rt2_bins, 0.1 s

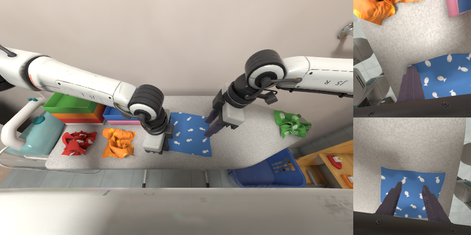R 374 -124 945, 5 21 -98, -98 19 -1, 50. L 311 43 894, 0 -8 -100, 98 -17 1, 0. Base. Head 0 55. Camera 142 0 1340, 57 0 -82, 0 -100 0

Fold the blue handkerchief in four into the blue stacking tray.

0 128 128 128 128 128 128 156 128 128 128 128 128 128 255 128 128 128 128 128
